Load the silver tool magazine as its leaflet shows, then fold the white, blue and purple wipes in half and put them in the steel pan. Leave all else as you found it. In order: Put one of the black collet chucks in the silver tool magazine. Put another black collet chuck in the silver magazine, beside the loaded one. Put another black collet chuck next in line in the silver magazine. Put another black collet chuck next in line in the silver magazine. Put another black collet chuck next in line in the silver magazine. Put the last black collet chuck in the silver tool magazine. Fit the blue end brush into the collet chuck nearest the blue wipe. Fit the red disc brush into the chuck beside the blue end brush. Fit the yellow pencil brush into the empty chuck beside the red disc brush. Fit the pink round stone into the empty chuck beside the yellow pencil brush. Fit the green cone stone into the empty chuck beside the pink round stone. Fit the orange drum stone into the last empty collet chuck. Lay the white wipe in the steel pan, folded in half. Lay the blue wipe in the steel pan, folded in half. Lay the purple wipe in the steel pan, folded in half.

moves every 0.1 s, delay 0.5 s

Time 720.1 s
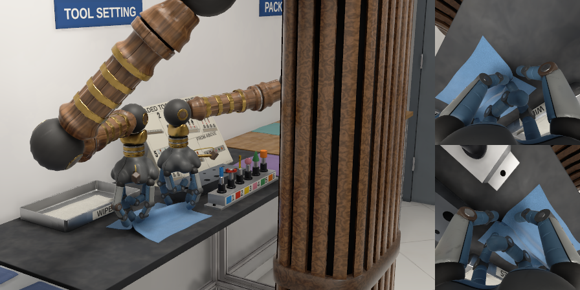C514 R472652690501600502443502418000t500460679i535500679m500474613r459500682e565565731 L443649649500600496442497418000t500540679i509500677m500526613r489500678e419571551

R500501499r502500499
R500502499
R501502499
R501502498
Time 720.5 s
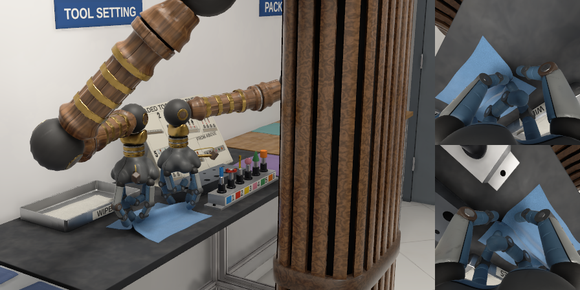C514 R472652690501600502443502418000t500460679i535500679m500474613r469500680e565565731 L443649649500600496442497418000t500540679i509500677m500526613r489500678e419571551

R501502498
R500502499
hold
hold
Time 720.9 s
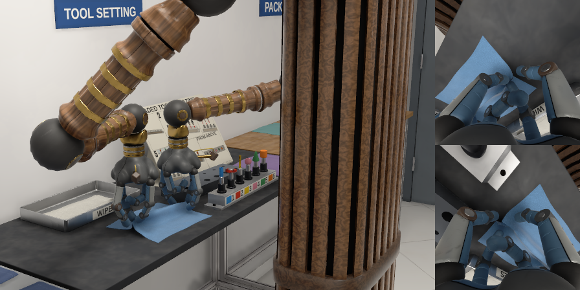C514 R472653690501600502443502418000t500460679i535500679m500474613r473500679e565566731 L443649649500600496442497418000t500540679i509500677m500526613r489500678e419571551

hold
Ri494500501r506500500
hold
hold
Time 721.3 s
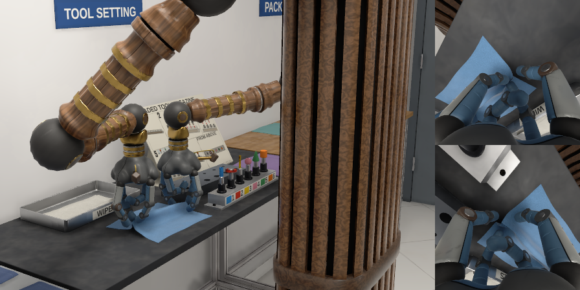C514 R472654690501600502443502418000t500460679i535500679m500474613r473500679e565566731 L443649649500600496442497418000t500540679i509500677m500526613r489500678e419571551

Ri494500500r506500500
Ri494500500r506500500
Ri494500500r506500500
Ri494500500r508500498
Ri494500500r509500497
Ri493500499r510500496
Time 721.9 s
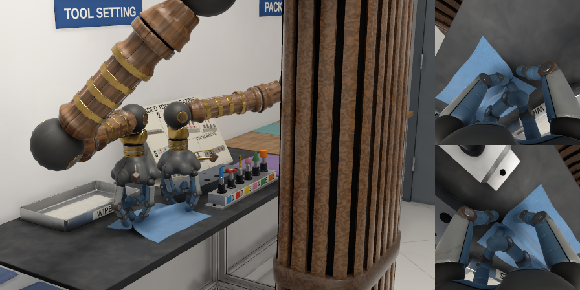C514 R472654690501600502443502418000t500460679i530500680m500474613r478500679e565566731 L443649649500600496442497418000t500540679i509500677m500526613r489500678e419571551

Ri492500498r509500496
Ri491500497r508500496
Ri491500496r506500497
Ri490500496
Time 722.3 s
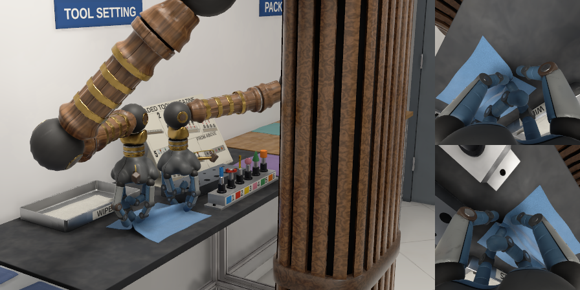C514 R472654690501600502443502418000t500460679i523500680m500474613r485500679e565566731 L443649649500600496442497418000t500540679i509500677m500526613r489500678e419571551

Ri490500495
Ri490500495
Ri489500494
hold
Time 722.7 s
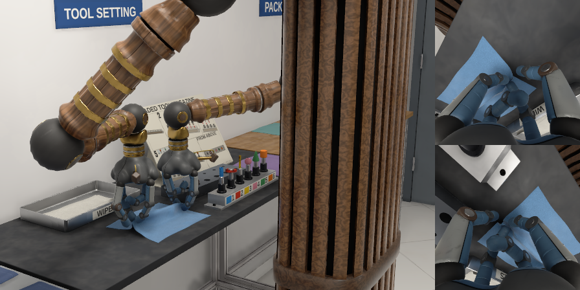C514 R472654690501600502443502418000t500461679i515500679m500474613r495500675e565566731 L443649649500600496442497418000t500540679i509500677m500526613r489500678e419571551

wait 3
R501497499 L501498498
R501495499 L501496498
R500493499 L500495499
R500491499 L500494499
R500489499 L500492499
R500488499 L500491499
R501488499 L501491498
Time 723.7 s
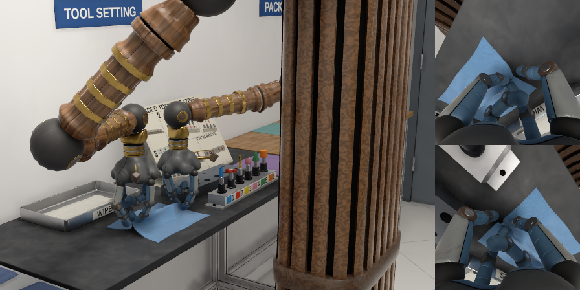C514 R472653690501600502443502418000t500461679i514500679m500474613r494500675e565566731 L443648649500600496442497418000t500540679i509500677m500526613r489500678e418571550

R501488499 L501491498
R500487499 L500491498
R500487499 L501491499
R500488500 L501491499
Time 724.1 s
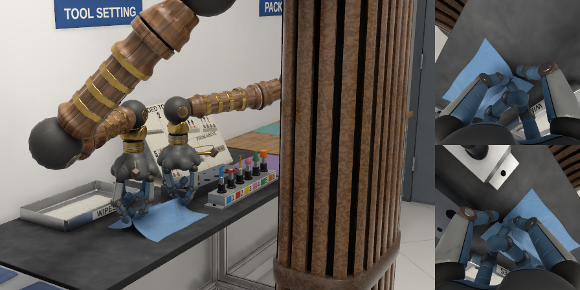C514 R472648690501600502443502418000t500461679i514500679m500474613r494500675e565565732 L443645649500600496442497418000t500540679i509500677m500526613r489500678e418571551

R499488500 L501492499
R500489499 L501493499
R500491498 L501494498
R500493499 L501495498
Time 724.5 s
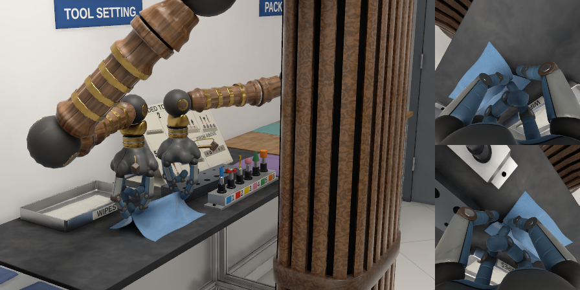C514 R472644690501600502443502418000t500461679i514500679m500474613r494500675e565563733 L443642649500600496442497418000t500540679i509500677m500526613r489500678e417570550

R500494499 L501496499
L501497499
hold
R501499499
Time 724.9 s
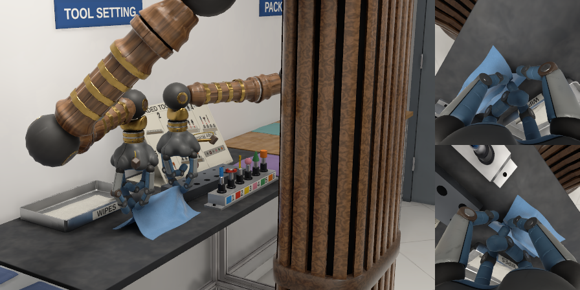C514 R471639690501600502443502418000t500461679i514500679m500474613r494500675e564562734 L443638649500600496442497418000t500540679i509500677m500526613r489500678e416569551

hold
hold
R500499499
hold
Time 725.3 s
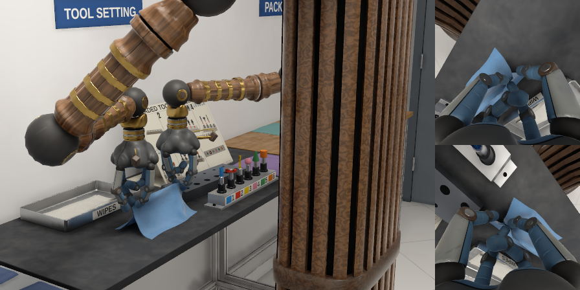C514 R471637690501600502443502418000t500461679i514500679m500474613r494500675e564561734 L443637649500600496442497418000t500540679i509500677m500526613r489500678e416569551

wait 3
R500497499 L500496499
R500493499 L500493499
R500490499 L500491499501500500500
R500489499 L500489498
R499487499 L499487498
R498486499 L499486499
R498485499499499500500 L498485499501499500500
R497484499 L496484498
